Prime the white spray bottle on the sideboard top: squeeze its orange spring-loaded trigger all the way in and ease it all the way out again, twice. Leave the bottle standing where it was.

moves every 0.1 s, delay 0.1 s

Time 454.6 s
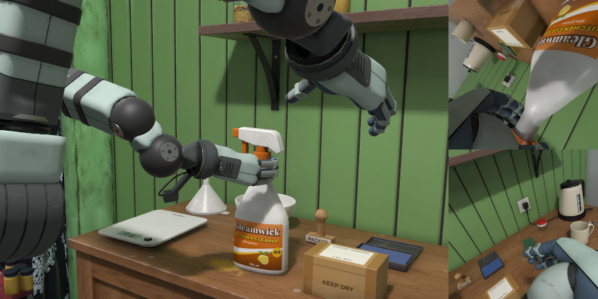C509 R533506382489550586598519502081t513490603i518589604m503590605r489590602e459457361 L516539454545500589414473543038t515483604i517430605m503434605r489435602e418498449

Lt500501500m500499500
L496498501i500499500r500499500
Lt498496499m501500500r500499500
L497498501t498495499i500501500m500501500r500499500
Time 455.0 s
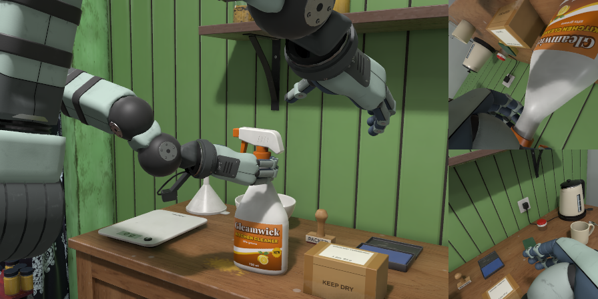C509 R533506382489550586598518502081t513490603i518589604m503590605r489590602e459457361 L515539454545500589414472543051t518491605i517425605m503430605r489432602e417497449

L496498501t497497500i500498501m500498500r500496500
L495497501t495504500i501494500m500494500r501492500
Lt493508500i501491500m501490500r501488499
L497498500t493512499i501491499m501487499r501487499
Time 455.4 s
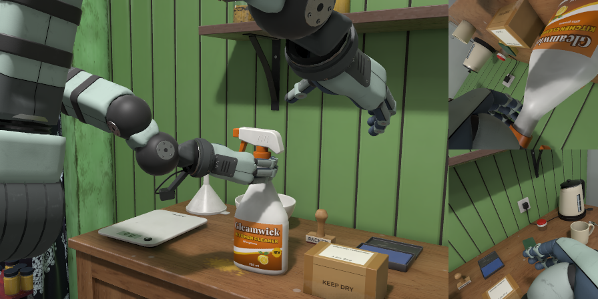C509 R533506382489550586598518502081t513490603i518589604m503590605r489590602e459457361 L514538455545500589414472543059t516494605i517420605m503425605r489425602e416497450

L497500498t496513499i501491498m501488499
L497500496t500511499i500496499m500490500r500494500
L495500490m500495500r500496501
L490499482t502503499r500496501e503503498
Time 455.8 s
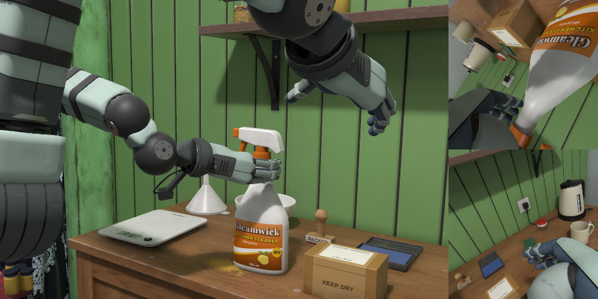C509 R533506382489550586598518502081t513490603i518589604m503590605r489590602e459457361 L514538454545500589414472543081t511509604i518410604m504411605r490413602e416497450

L484499473t501501500e505504496
L479500468e507505492
L473501470e507505491
L468500477e505504494
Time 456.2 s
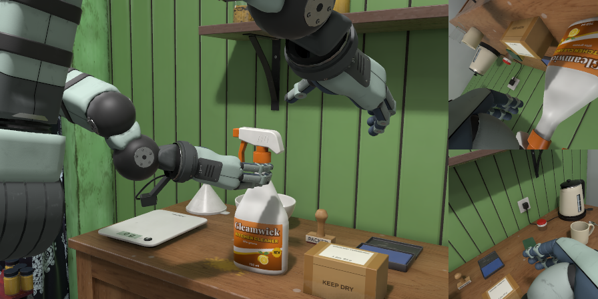C509 R533506382489550586598519502081t513490603i518589604m503590605r489590602e459457361 L507538442545500589414472544081t512511603i518410604m504410605r490410603e418498448

L472499486e503502496
L485499494e503502497
hold
L499499500
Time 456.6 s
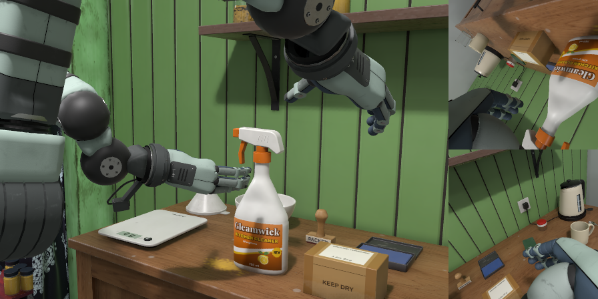C509 R533505382489549586598518502081t513490603i518589604m503590605r489590602e459457361 L499538437546500589414472544081t512511603i518410604m504410605r490410603e419499447

hold
hold
hold
hold
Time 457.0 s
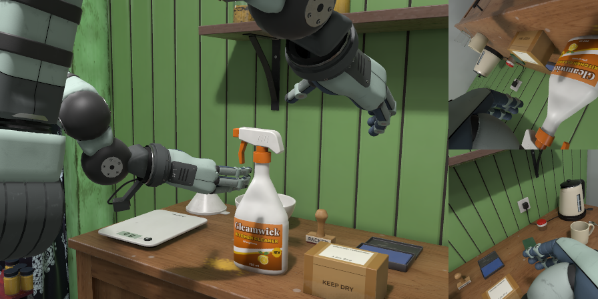C509 R533506382489550586598519502081t513490603i518589604m503590605r489590602e459457361 L499538437545500589414472543081t512511603i518410604m504410605r490410603e419499447

hold
hold
hold
hold
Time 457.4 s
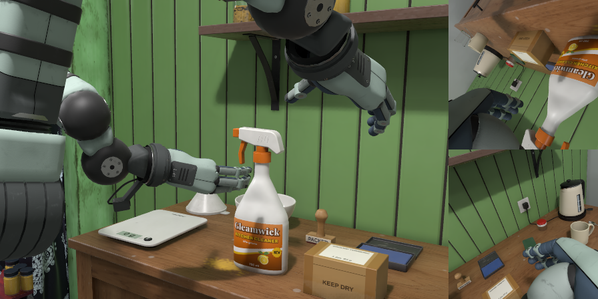C509 R533506382489550586598518502081t513490603i518589604m503590605r489590602e459457361 L499538437545500589414472543081t512511603i518410604m504410605r490410603e419499447

hold
hold
hold
hold
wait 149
done
